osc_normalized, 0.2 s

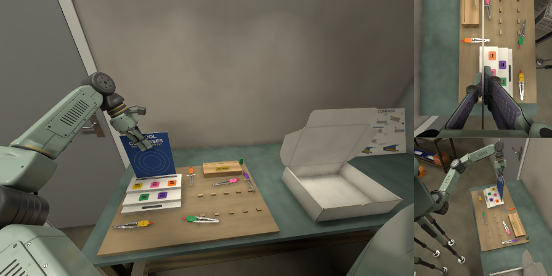R 758 -79 255, -16 -34 -93, -91 42 0, 1. Base. Camera 233 -47 563, 73 -45 -51, -52 -85 0

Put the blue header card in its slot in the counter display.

[0.005, -0.003, -0.015, 0.000, 0.000, 0.013, 1.00, 0.000, 0.000, 0.000]
